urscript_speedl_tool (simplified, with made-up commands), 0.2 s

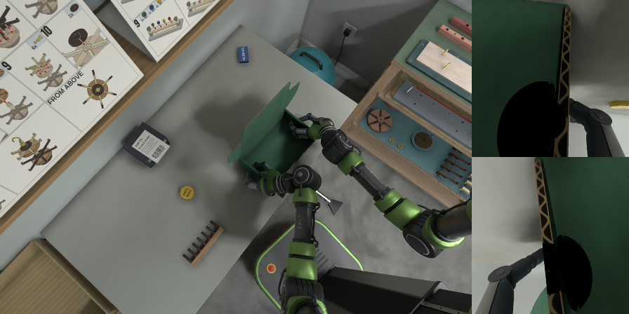R 216 1127 464, -66 63 42, -59 -9 -80, 3, tips 0 -13 142, 12 8 143, -12 7 146. L 52 1121 278, -49 71 51, -70 4 -72, 3, tips 0 11 141, 12 -9 143, -12 -9 145. Base. Camera 1159, -1 96 28, 100 1 0

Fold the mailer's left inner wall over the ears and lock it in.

right: speedl(in_tool([0.000, 0.000, 0.000, 0.00, 0.00, 0.00]), a=5)
right: rq_move(255)
right: set_thumb([0.000, -0.003, 0.005])
right: set_index([0.000, -0.005, -0.003])
right: set_middle([0.000, -0.006, -0.003])
left: speedl(in_tool([0.005, 0.002, 0.002, -0.02, -0.03, 0.00]), a=5)
left: rq_move(255)
left: set_thumb([0.000, -0.009, -0.004])
left: set_index([0.000, 0.012, -0.005])
left: set_middle([0.000, 0.007, -0.005])
set_base([0.000, 0.000, 0.00])
